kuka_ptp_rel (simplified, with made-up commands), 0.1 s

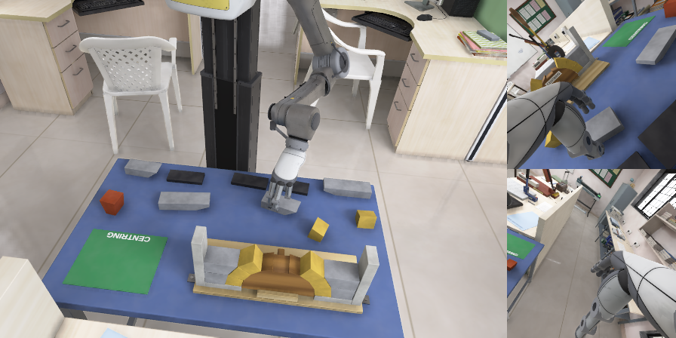R joints 44 106 -33 122 -93 61 -140, 488 -377 495, 0 0 -100, 100 0 0, 104, tips 9 -10 133, 25 112 135, 7 113 135, -11 113 131. L joints -20 29 -7 115 16 -55 15, 414 410 48, 0 0 -100, -100 -1 0, 68, tips 12 -9 134, 26 -94 136, 7 -92 135, -11 -44 71. Torso joints 906. Base. Camera 1141 606 799, -70 -27 -66, -39 92 4

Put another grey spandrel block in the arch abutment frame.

L: PTP_REL {A1 0.09, A2 -0.34, A3 -0.19, A4 -1.17, A5 -0.18, A6 1.01, A7 -0.33}
L: GRIP(52.1)
L: SET_thumb({thumb_x 0.7, thumb_y -3.5, thumb_z 0.0})
L: SET_index({index_x 0.4, index_y 3.4, index_z 0.0})
L: SET_middle({middle_x 0.0, middle_y 3.6, middle_z 0.0})
